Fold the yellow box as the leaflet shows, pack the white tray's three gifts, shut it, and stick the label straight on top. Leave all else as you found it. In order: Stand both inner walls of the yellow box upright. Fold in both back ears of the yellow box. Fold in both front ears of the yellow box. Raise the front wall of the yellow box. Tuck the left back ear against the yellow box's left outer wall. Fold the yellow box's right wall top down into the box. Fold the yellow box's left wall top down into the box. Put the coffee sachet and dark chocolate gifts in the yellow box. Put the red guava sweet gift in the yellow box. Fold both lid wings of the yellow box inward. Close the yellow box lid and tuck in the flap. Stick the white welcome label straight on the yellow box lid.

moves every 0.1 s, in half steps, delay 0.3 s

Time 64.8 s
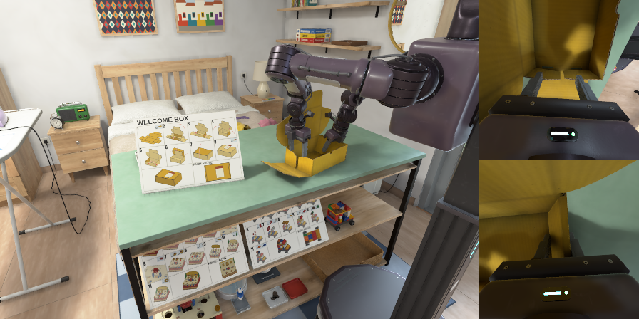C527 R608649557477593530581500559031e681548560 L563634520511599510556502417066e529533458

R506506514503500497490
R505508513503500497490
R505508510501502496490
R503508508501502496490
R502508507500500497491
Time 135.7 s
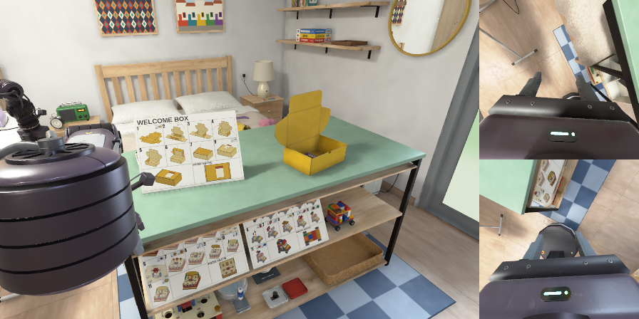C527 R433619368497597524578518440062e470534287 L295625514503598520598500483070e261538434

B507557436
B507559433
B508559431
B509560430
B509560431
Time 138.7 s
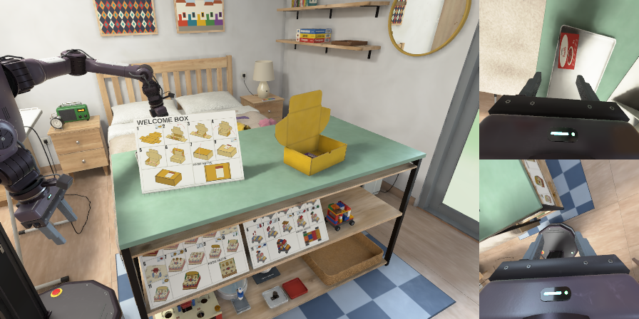C527 R390618380516597519509517402062e355533300 L405626582518598511554500416070e324538553

L538566506
L513558501
L499542499
L496526499
L497514500
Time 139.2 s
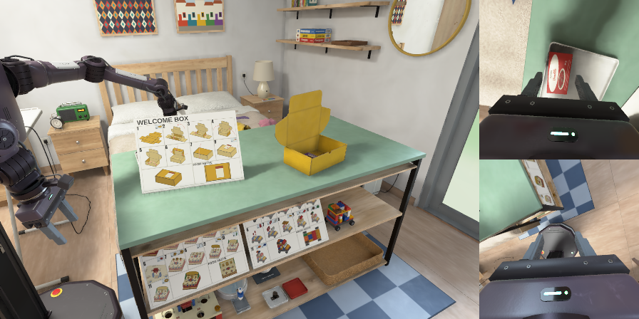C527 R391618380516597518509517402062e355533300 L419644584517598511555500417066e344544547

L498506496
L504500487
L506498479
L506498473
L505498474
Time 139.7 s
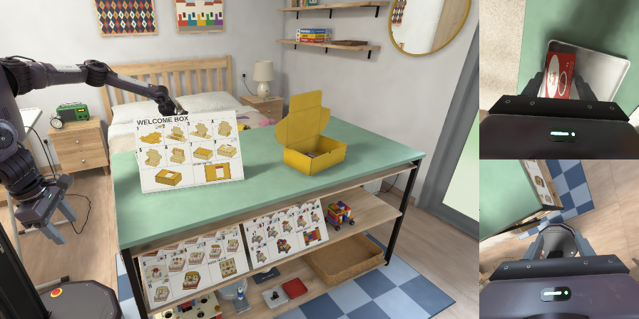C527 R390618380516597518509517402062e355533300 L419650584518598511556500417066e347548545

L502502483500498500500
L500506492
hold
hold
L499498499500500500476
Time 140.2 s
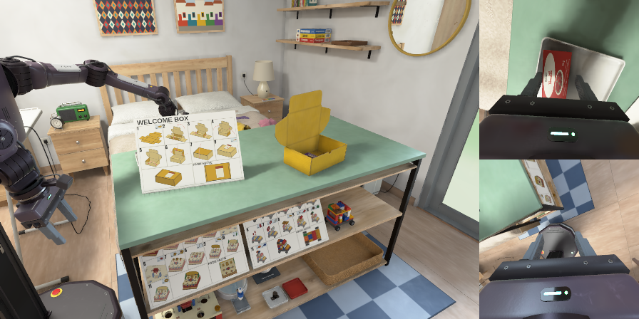C527 R390618380516597519509517402062e355533300 L421651579517598512556500417066e347548545

hold
hold
hold
hold
hold
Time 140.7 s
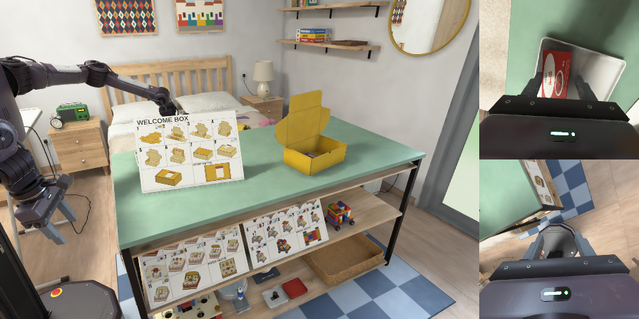C527 R390618380516597519509517402062e355533300 L421651579517598512556500417061e347548545

L497492497
L497466497e499482504
L497436497e486466509
L490412490e471462516
L475404480500504500500e454462526
L453424459500514500500e430472528
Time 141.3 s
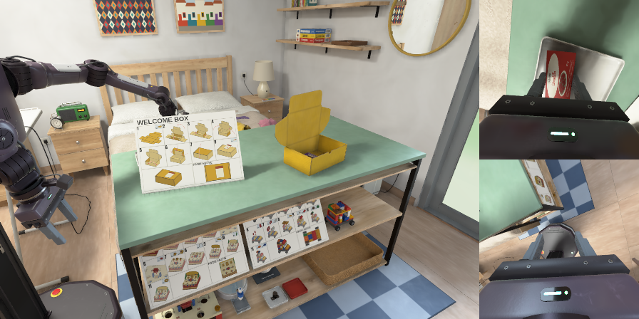C527 R390618380516597518509517402062e355533300 L421648578517598512556500417051e346547545

L432452441500522500500e412486524
L419470432500526500500
L417480428499526501500
L417482428499524501500
L417484428499524501500
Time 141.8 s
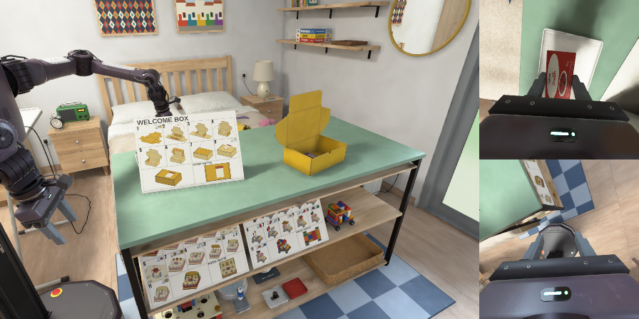C527 R390618380516597519509517402062e355533300 L412629571519598511548500412051e328538552

L416484426500524500500
L417484428500524500500
L423484433499522501500
L430486440499520501500e439518484
L446490452500516500500e453512486
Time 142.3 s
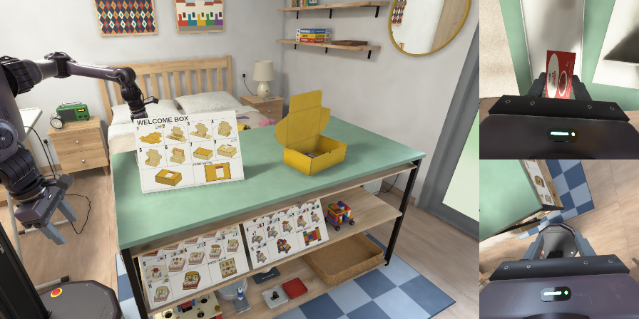C527 R390618380516597519509517402062e355533300 L389624552520598506526501404051e303541554

L462492464500512500500
L475496480499508501500
hold
hold
hold
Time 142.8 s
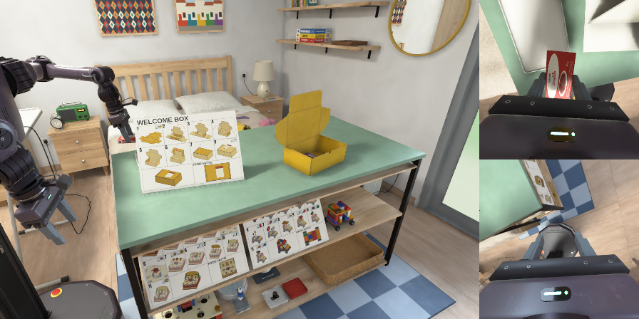C527 R390618380516597519509517402062e355533300 L372621537521598503510501400051e287544550

hold
hold
L496496499
L494494497
hold
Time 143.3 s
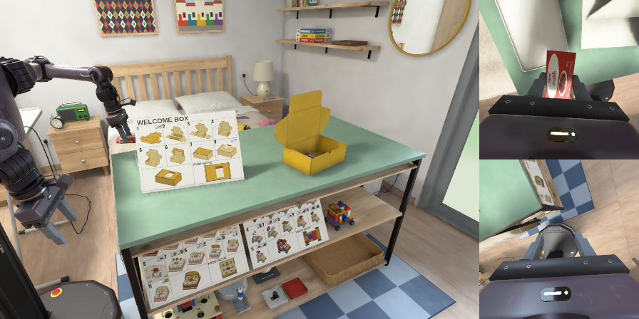C527 R390618380516597519509517402062e355533300 L372621537521598502508500400051e286544550

hold
hold
B500499502
B500494507
B499486516
B499478526
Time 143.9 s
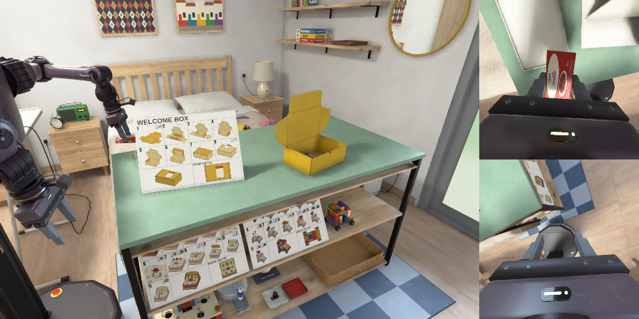C527 R390618380516597519509517402062e355533300 L371620537521598502508500400051e285544549

B500471535
L497494494 B500464542
B499458550
B500452557
L499498499 B501447563
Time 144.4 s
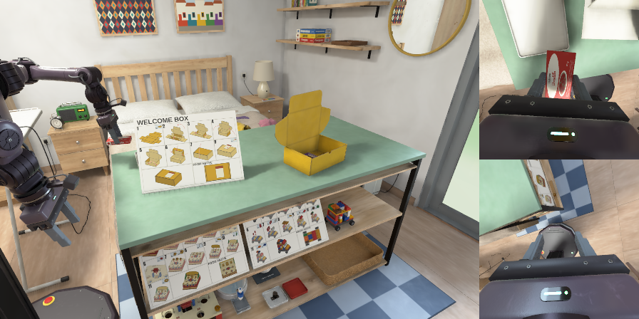C527 R394618378514597520518517403062e365533295 L361620532521598504518500402051e276544539

B501443568
B501440573
B501437576
B501435578
B501434579
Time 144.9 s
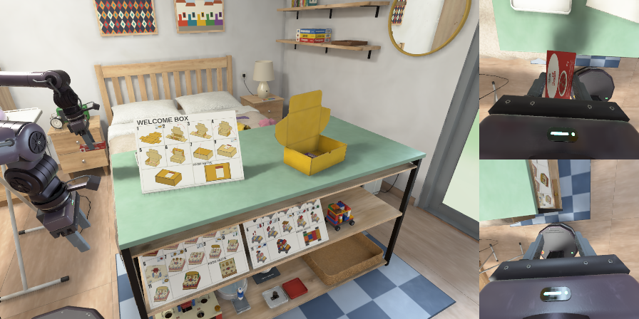C527 R407618373509597523540517410062e396533287 L338620515519598509540500408051e255544504

B502433580
B502434579
B501436577
B501438574
B501441571
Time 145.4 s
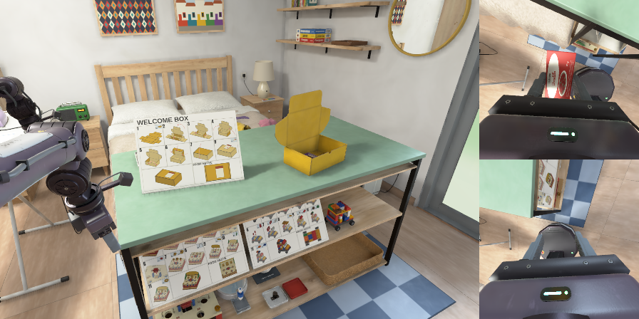C527 R423618372502597524566517427062e438533286 L315620487516598514566500425051e239544452

B501445566
B503449562
B503454554
B501461545
B499468537
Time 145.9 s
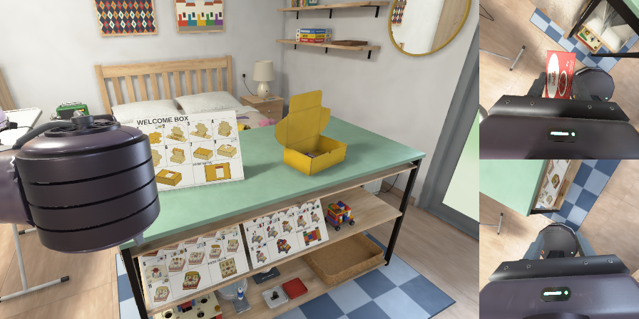C527 R433616374496597524583516447062e476533296 L298620455513597518584499446051e239544401

B498476529
B498484521
B498492512
hold
B500498501
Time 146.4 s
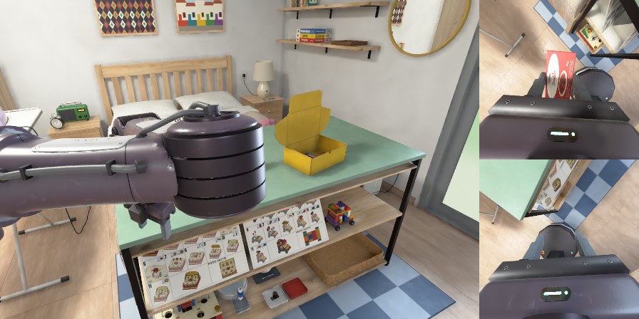C527 R446618378491597523590517460062e498534307 L300620438508598519591501459051e247544375

B502494502
B503490504
B503487506
B504483508
B505479509
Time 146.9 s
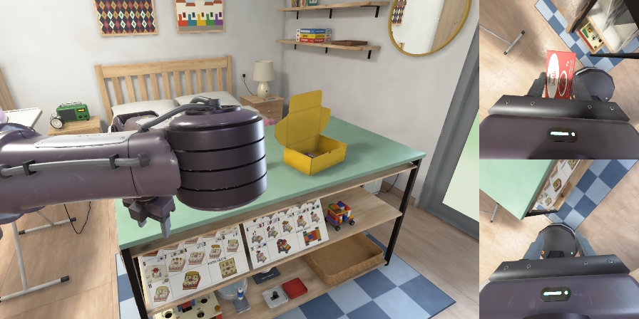C527 R446618379491597523591517462062e501534309 L299620436508598519592500460051e249543371

B506476510
B506474512
B507470513
B508467515
B509464516
